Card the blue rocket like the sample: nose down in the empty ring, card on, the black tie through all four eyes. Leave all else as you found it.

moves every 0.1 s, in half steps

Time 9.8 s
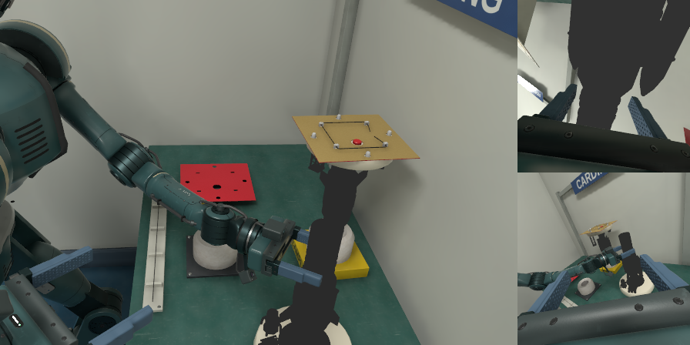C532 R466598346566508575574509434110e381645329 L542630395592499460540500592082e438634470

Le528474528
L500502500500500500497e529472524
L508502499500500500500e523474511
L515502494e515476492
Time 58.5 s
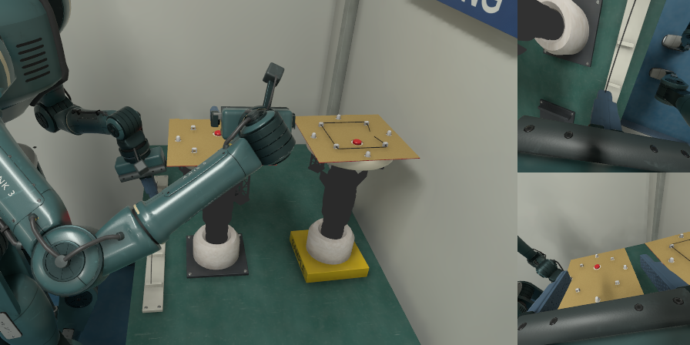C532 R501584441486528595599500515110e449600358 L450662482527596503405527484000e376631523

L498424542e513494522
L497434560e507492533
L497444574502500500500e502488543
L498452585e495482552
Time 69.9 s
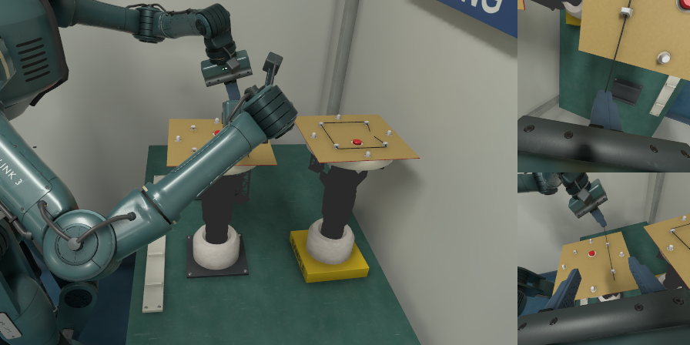C532 R502589443487552585599500515075e454593358 L498608505531594510406532489000e435578556

R503522508464500495500 L506494456511500494500
R503522507464500495481 L506496456508500497500
R505522507462500495500 L506498456508500501500
R505522507463500493481 L506500456508500501500
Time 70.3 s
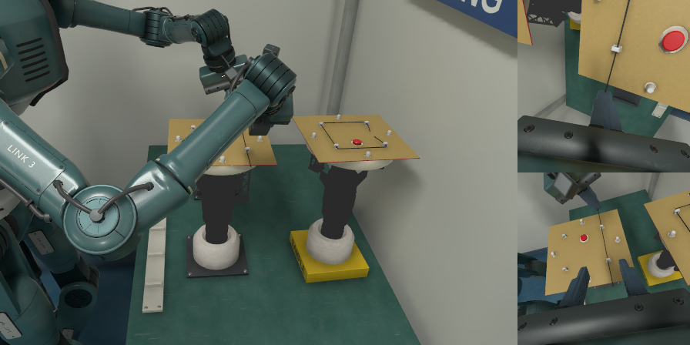C532 R503593444490574567599500515047e460586362 L499607495533593517407535491000e442578547

R503524507465498493500 L505500464506500501500
R503524505464500495485 L503500476504500501500
R503524507462500495500 L502500488
R501524508462500495496
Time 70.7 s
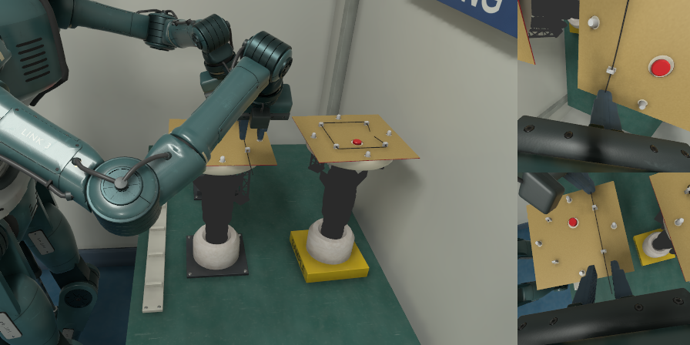C532 R504599446493590544599500515024e465580368 L500607489533592521407535492000e445577541

R501526510462500495500 L500500500
R500526512464500495497
R498528512464500495500e520470543
R498528512464500495500e519460539 Le501492504
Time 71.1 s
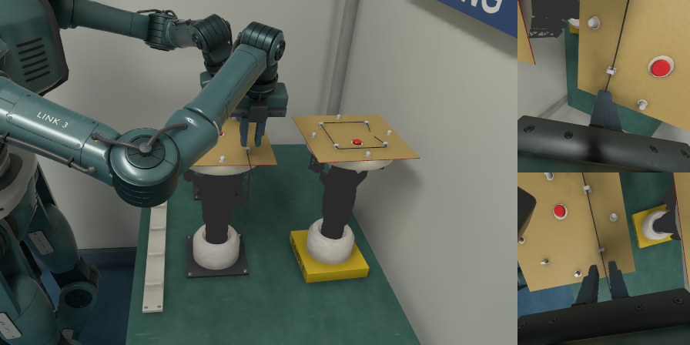C532 R504605448497599517599500515017e470574377 L500608489533592520407535492000e445577541

R499524510470500496500e513468534
R499516508480500497500e510476530
R499508504490500497500e506484515
hold
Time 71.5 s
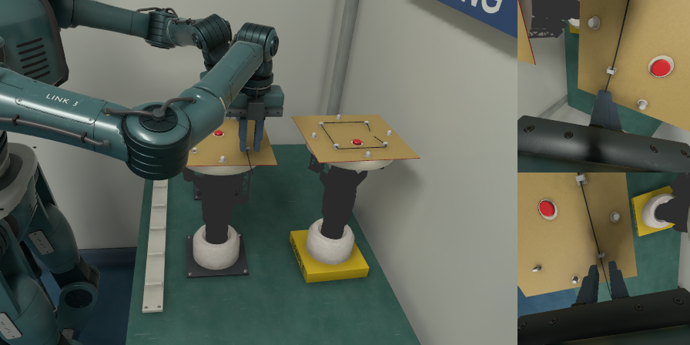C532 R504608450500600500599500515017e472568383 L500607489533592520407535492000e445576542

R500500500500500500500
hold
hold
hold
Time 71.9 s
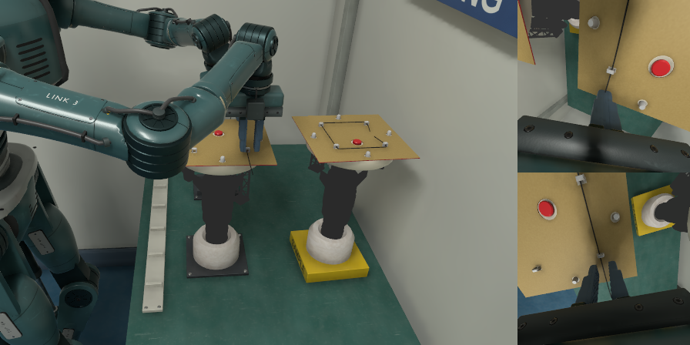C532 R504608450500600500599500515017e472568383 L500607489533592520407535492000e445576542

R499510496500500502492
R497518493
R497518495500500502500
R498514498
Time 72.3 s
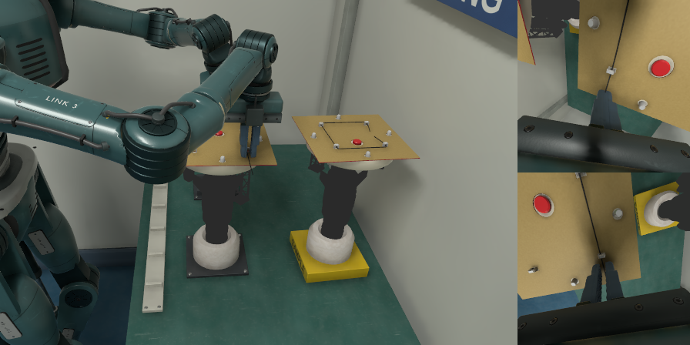C532 R503612449499600500599501516008e472570382 L500607489533592520407535492000e445576542

R500510500
hold
hold
hold
R500502502500500500492
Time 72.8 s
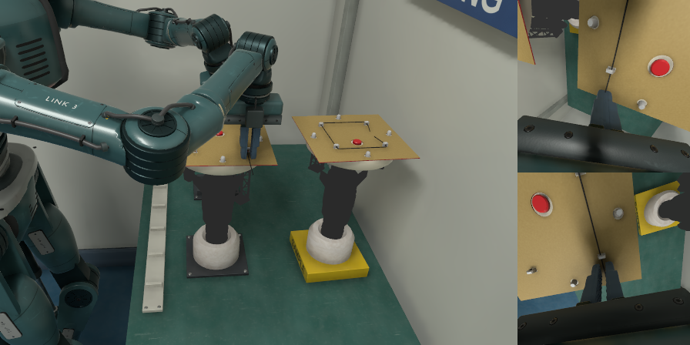C532 R504612449499600500599501515008e472570382 L500607489533592520407535492000e445576542

hold
hold
R498502500
L500500500500500500520
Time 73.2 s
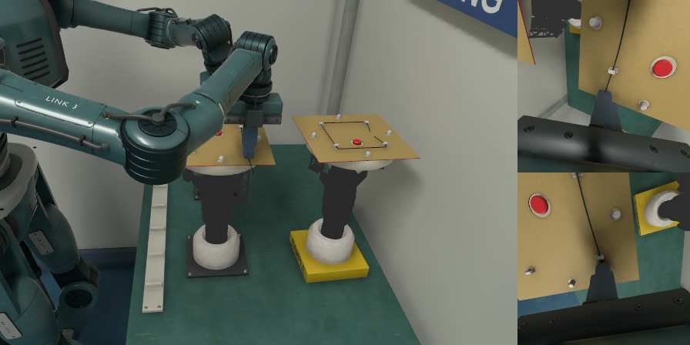C532 R504612449499600500599501515000e472570382 L500607489533592520407535492000e445576542

L500496500
L500492500
hold
hold
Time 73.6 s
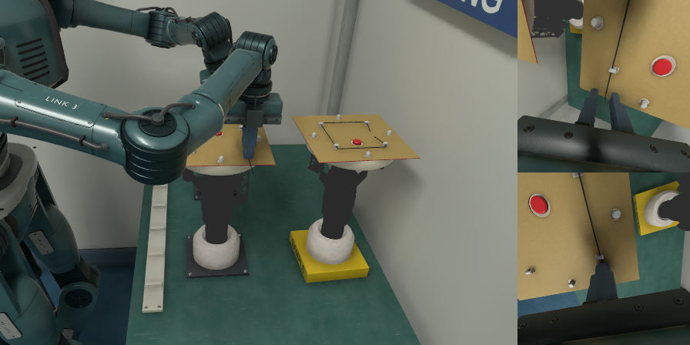C532 R504612449499600500599501515000e472570382 L500606489533592520407535492020e445576542

hold
hold
hold
L502502500
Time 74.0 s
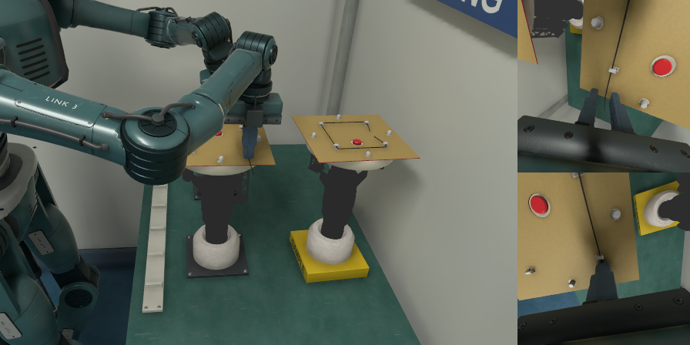C532 R504612449499600500599501515000e472570382 L500606489533592520407535492020e445576542

hold
hold
hold
hold
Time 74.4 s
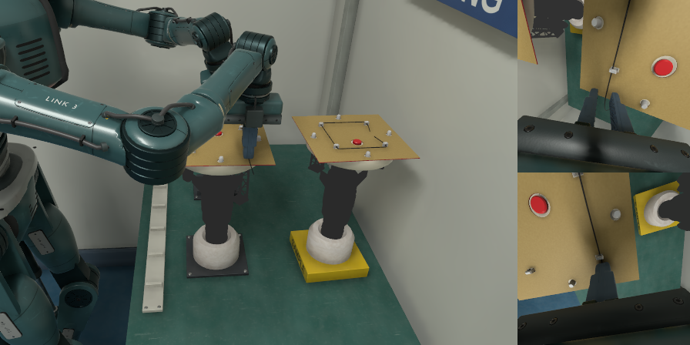C532 R504612449499600500599501515000e472570382 L500607489533592520407535492020e445576542

hold
hold
hold
hold
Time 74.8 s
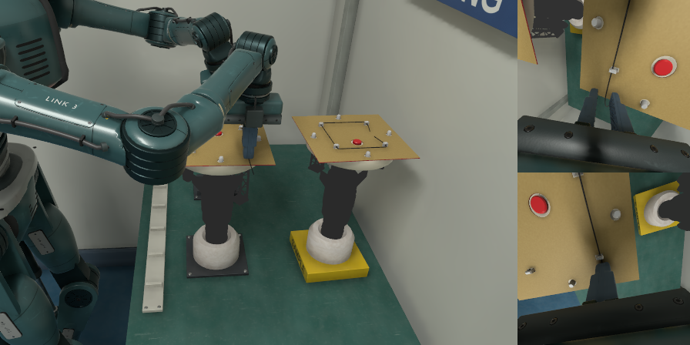C532 R504612449499600500599501515000e472570382 L500607489533592520407535492020e445576542

hold
hold
hold
R501498494 L496492501
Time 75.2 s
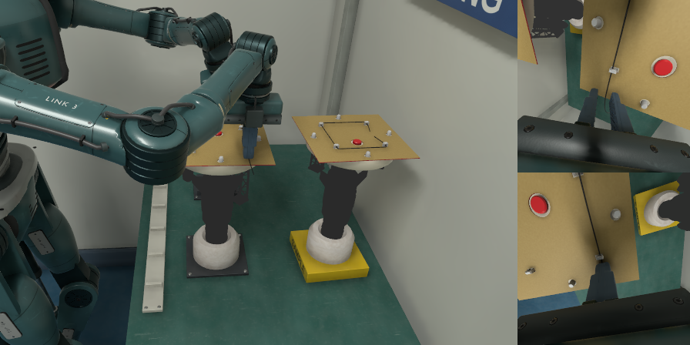C532 R504612449499600500599501515000e472570382 L500607489533592520407535492020e445576542

R502494484 L493484503500502500500
R504492472498500500500 L491478509500512502500
R503492462496500499500e498482471 L492480513499526504500
R505492454494500499500e497474465 L493486517499546508500
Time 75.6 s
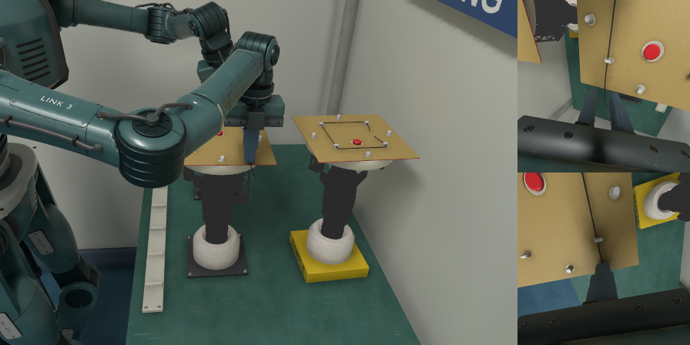C532 R504610442499600498599501515000e471568378 L498602491534593515406533506020e444574545

R508492447494500499500e494480461 L497494522496560512500
R508492445494500501500 L499498522496564512500
R510492445492500501500 L499500522498566512500
R510492445492500499500e492480469 L497500522501568510500
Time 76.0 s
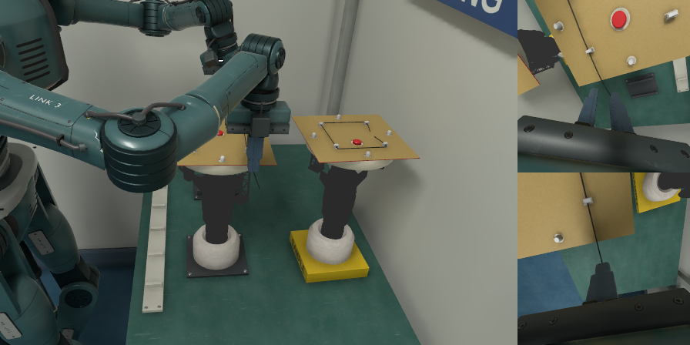C532 R506609430500600493599502516000e470565370 L498602496528596499418525551020e439572554

R508492447492500499500e489472462 L497500522501568510500
R506494456494500499500e492480473 L497500522503566508500
R504498470496500499500 L499500522505566505500
R502498484 L499502522510568501500
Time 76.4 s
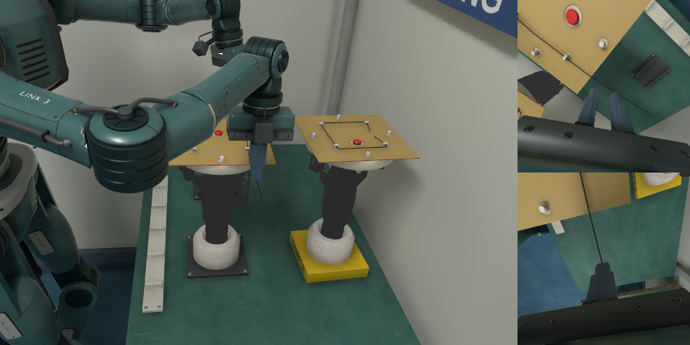C532 R508608421500599489599501515000e468561364 L497602501520597490452519586020e435571558

R501500494498500500500 L499504522512568500500
R500500500 L499504520512566500500
L499504518512566498500
L500504516513568494500
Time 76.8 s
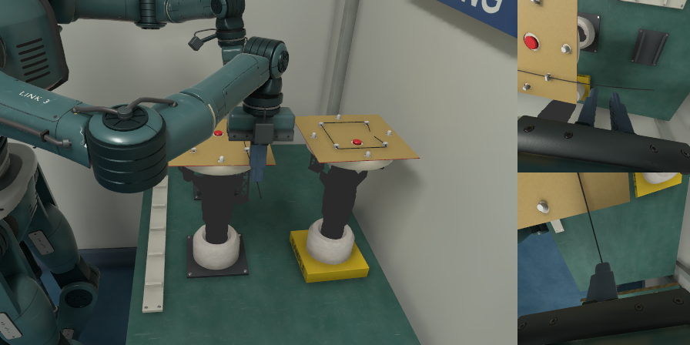C532 R508607421500599488599501515000e468561364 L497603505516598490501510600020e434570560

L500504516511568494500e492488511
L500504516509568495500
L500504516507568495500
L498506514503568496500
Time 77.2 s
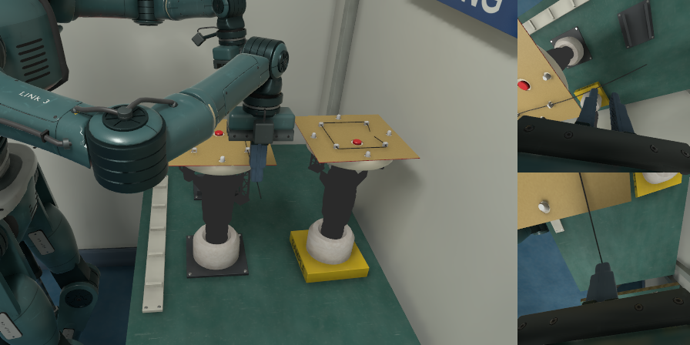C532 R508607421500599488599501515000e468561364 L497604509515598489551502586020e432568562

L498506512501568496497
L497506510501568496500
L496504512498568498500
L496504512498568498500
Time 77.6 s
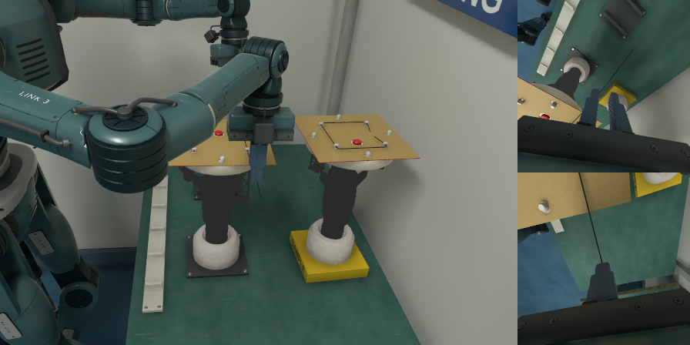C532 R508607421501599488599501515000e468561364 L496605511509598482587501549017e431569563

L496504512498566498500
L495504509498554498500e500492502
L497504506498538498500
L499502504500520498500
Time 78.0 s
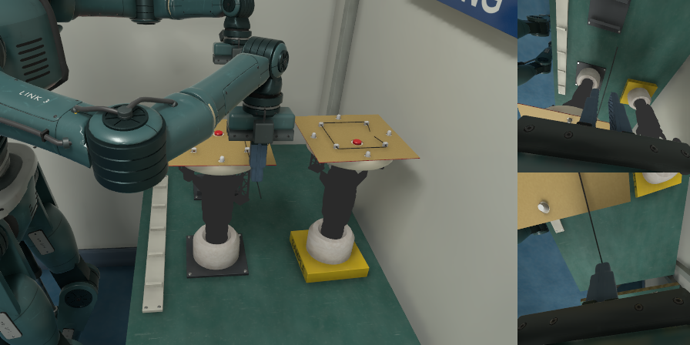C532 R508607421501599488599501515000e468561364 L495606513503598479599500515017e430568564

L500502500500506500500
L500500500
hold
hold
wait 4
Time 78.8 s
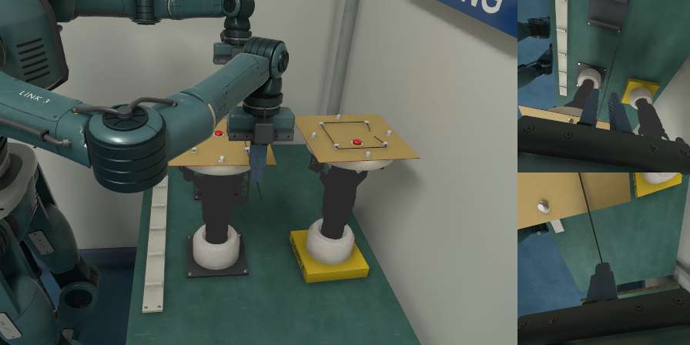C532 R508607421500599488599501515000e468561364 L495606513503598479599500514017e430568564

L502514498496500499500
L507526497492502499500
L507530495492502499500
L505528495492502499500
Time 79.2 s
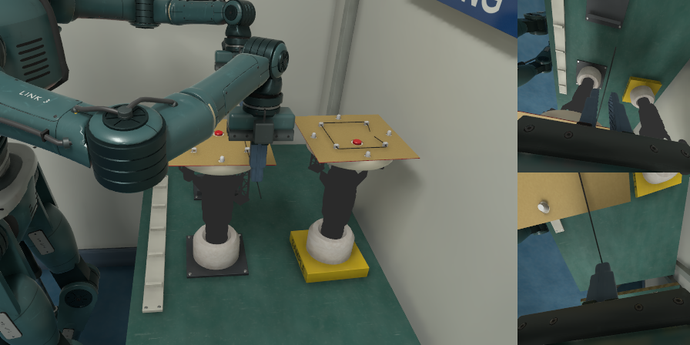C532 R508607421500599488599501515000e468561364 L497611512503597474599500513017e430570564

L503524494
L503520494
L501512496
hold
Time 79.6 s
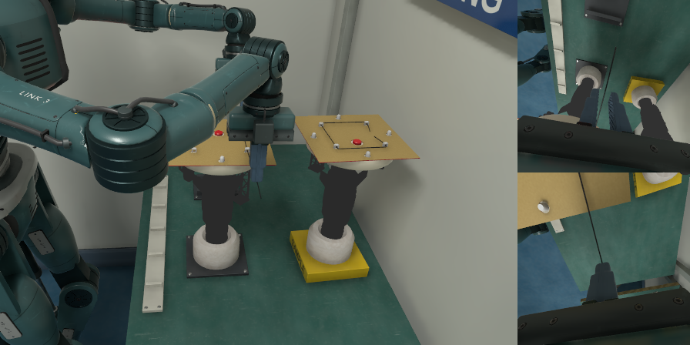C532 R508608421500599488599501515000e468561364 L497615511503596473599500513017e430573563

hold
L500500500500500500483
hold
hold
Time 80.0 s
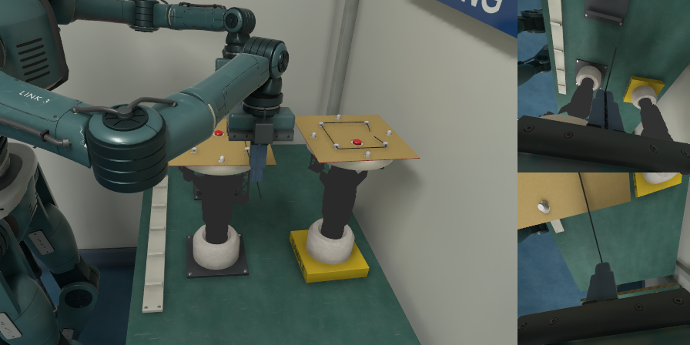C532 R508607421500599488599501515000e468561364 L497615511503596473599500513000e429573563

hold
hold
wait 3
L492496497504488503500
L485490492509476505500
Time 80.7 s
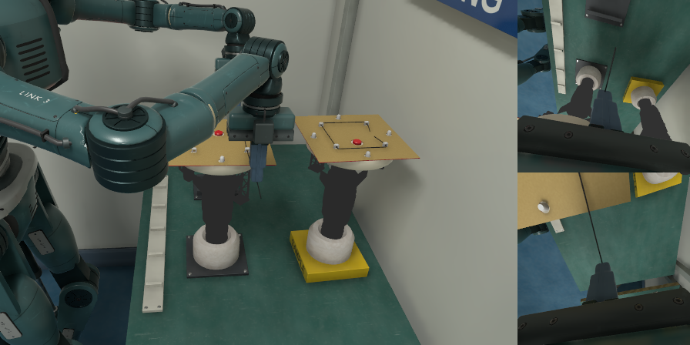C532 R508608421500599488599501515000e468561364 L496614511503597474599501516000e429573563

L475486488513466506500
L466482485517458509500
L464480485519452509500
L464480481517452511500
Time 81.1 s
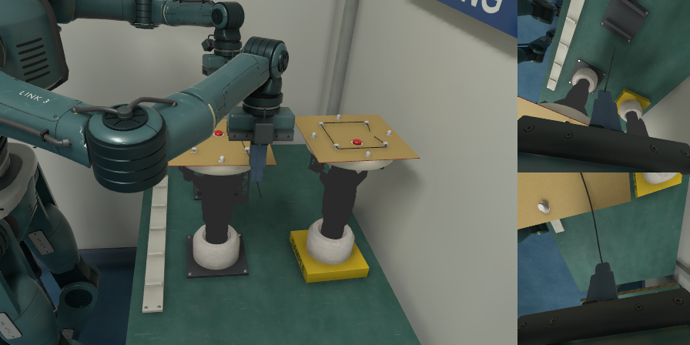C532 R508607421500599488599501515000e468561364 L490611508504599487589502546000e430570563

L465482479515450510500
L465484477515450508500
L466484473511450508500
L468486469507448505500e514488490
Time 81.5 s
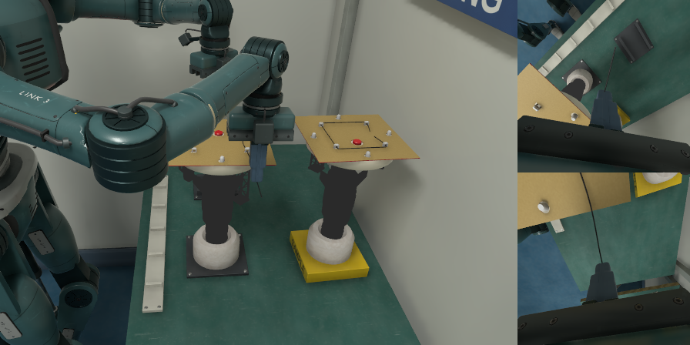C532 R508607421500599488599501515000e468561364 L482607503501600498565501576000e433569561

L469490465504448503500e513476492
L471490463502448502500e514480490
L474492460500446502500e517492482
L476494456500446502500e517500482
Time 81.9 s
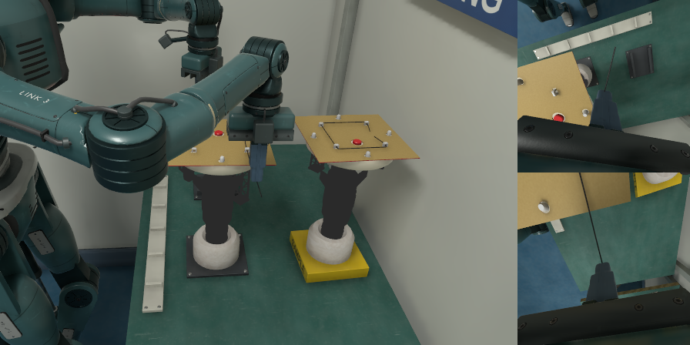C532 R508607421501599488599501515000e468561364 L476605495500600500530500595000e437565558

L481496453500448502500e522496475
L485498449500448500500e524478475
L489498448502446500500
L494500447502446502500
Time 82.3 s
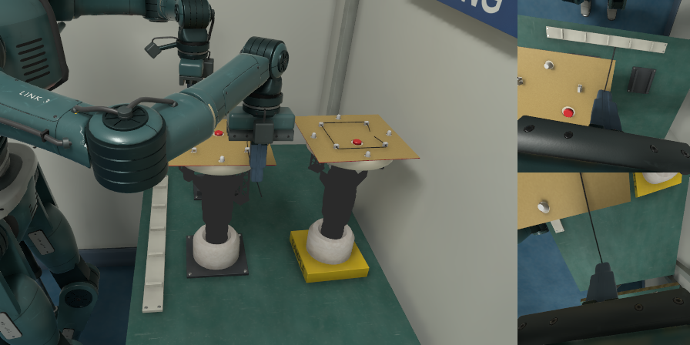C532 R508607421501599488599501515000e468561364 L472604484500600500490500600000e442563552

L498502445500446500500
L502502446500448500500
L510502443500448500500
L516502444500448500500
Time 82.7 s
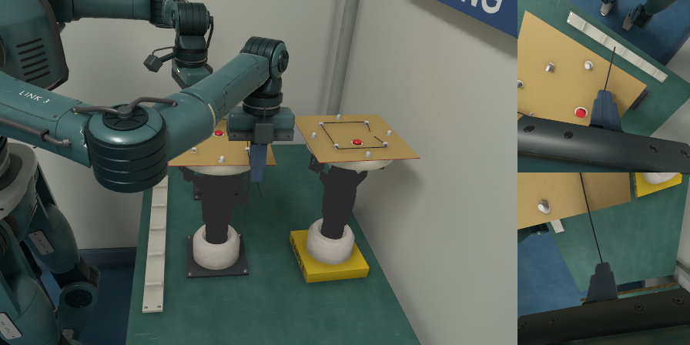C532 R508607421501599488599501515000e468561364 L472604471500600500452500588000e448563542

L517502450500452500500
L516502458500458500500
L514500472500466498500
L510500489502474498500
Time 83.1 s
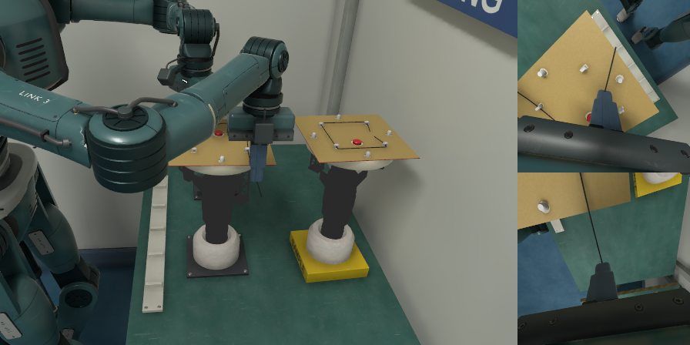C532 R508607421500599488599501515000e468561364 L476605462500600500427500568000e452564533

L498498526507474497500e496488514
L487496559511472494500e486472542
L485494573511472492500e478466557
L488496571511472494500e476474553
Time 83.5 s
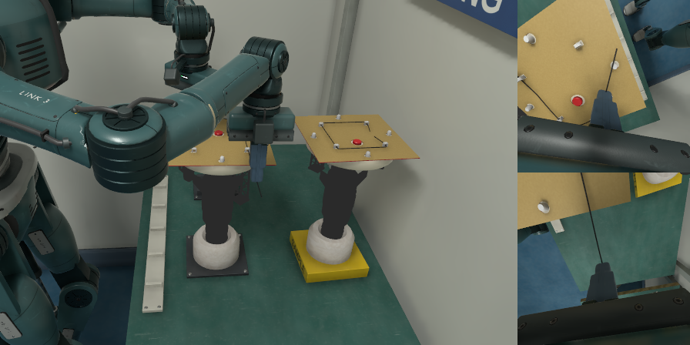C532 R508607421500599488599501515000e468560364 L474604472504600507414500551000e449559540

L498498566509474495500e477484545
L507500564508476497500
L515498561506478499500
L518500559506480499500
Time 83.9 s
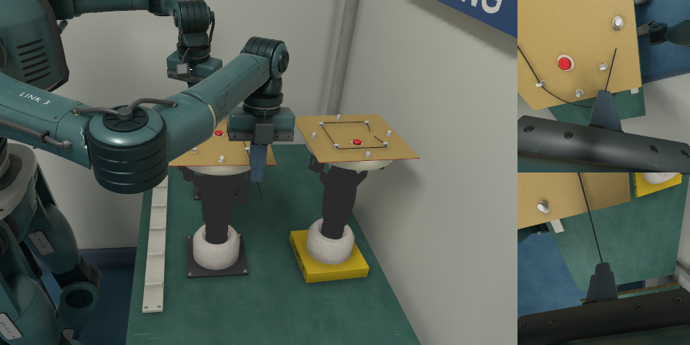C532 R508607421500599488599501515000e468561364 L476603486505599513406500534000e444557549

L519502553508480497500
L518504543508482497500
L511506524510490497500e500492500
L503508507512498498500e510486489
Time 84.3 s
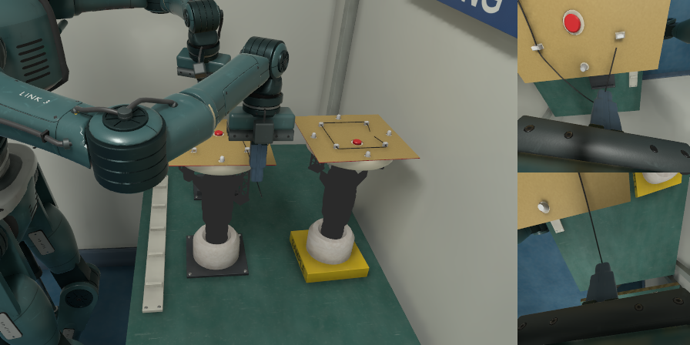C532 R508607421500599488599501515000e468561364 L479604496504598520402500522000e442556552

Le505490491
L500500498502500498500
hold
hold
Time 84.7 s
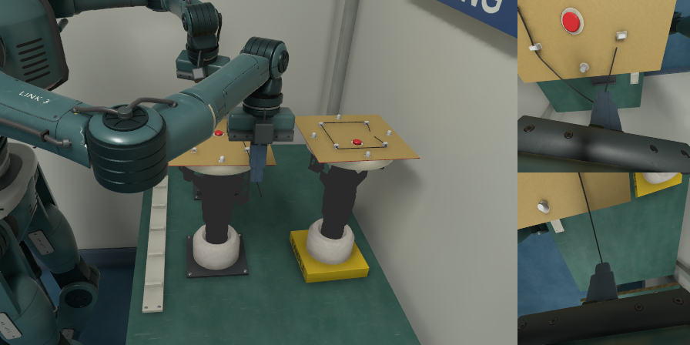C532 R508608421500599488599501515000e468561364 L479605495506597524402500522000e443555551

L497502495504502499500e505488491
L495502493508502499500e508484489
L495502491e508484487
L497502492504500501500e505482491
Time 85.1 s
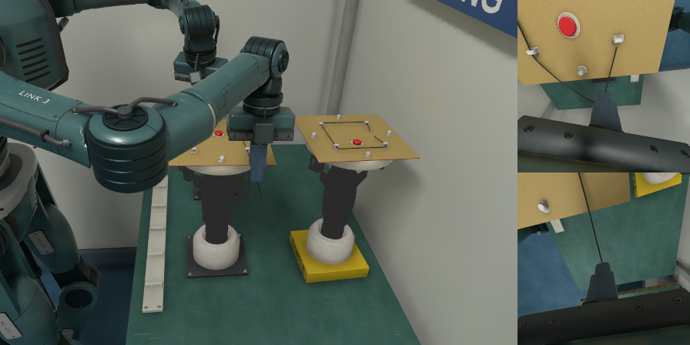C532 R508607421501599488599501515000e468561364 L478605494506596527403500523000e445552549

hold
L498500500500500500500
hold
L500500500
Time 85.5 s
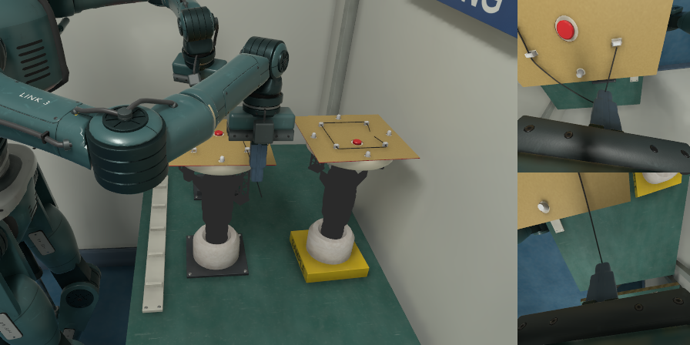C532 R508607421501599488599501515000e468561364 L478605494506596528403500523000e445551548

hold
L503500496
L501498494
L497500490500498500500
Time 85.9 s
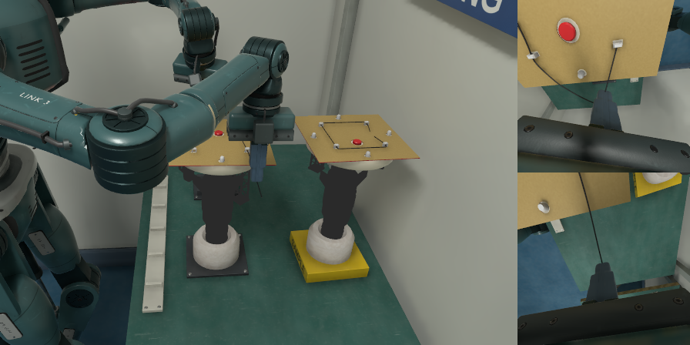C532 R508607421500599488599501515000e468561364 L478605493506596528403500523000e445551548

L494502485500496500500
L493504481500492500500
L493504479500490500500
L491506477500488500500
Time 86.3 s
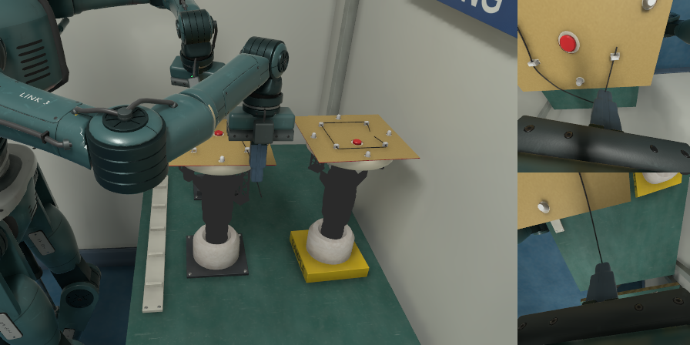C532 R508607421500599488599501515000e468561364 L477606489505596528402500517000e447551544

L489506476500486500500e511488477
L491506477500484500500e511486477
L493506477498482500500e509490481
L494508475498482500500e509500481
